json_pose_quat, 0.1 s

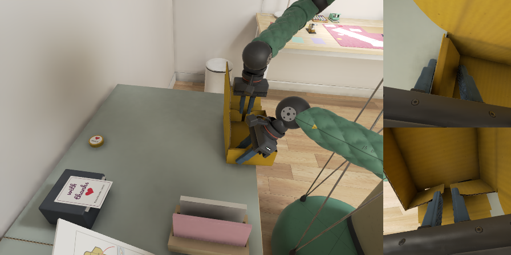R 533 -124 816, 0 0 -100, 100 8 0, 17. L 549 69 778, 56 6 -83, 9 -100 -1, 37. Base. Camera 637 595 1328, 10 -75 -65, -99 -14 2
{"right": {"position": [0.533, -0.124, 0.816], "rotation": [0.000, -0.678, -0.735, -0.003], "gripper": 0.017}, "left": {"position": [0.549, 0.069, 0.778], "rotation": [0.019, -0.955, -0.043, -0.292], "gripper": 0.037}, "base": [0.000, 0.000, 0.000]}

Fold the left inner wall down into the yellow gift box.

{"right": {"position": [0.532, -0.125, 0.809], "rotation": [-0.001, -0.678, -0.735, -0.001], "gripper": 0.019}, "left": {"position": [0.549, 0.075, 0.778], "rotation": [0.021, -0.955, -0.044, -0.292], "gripper": 0.021}}
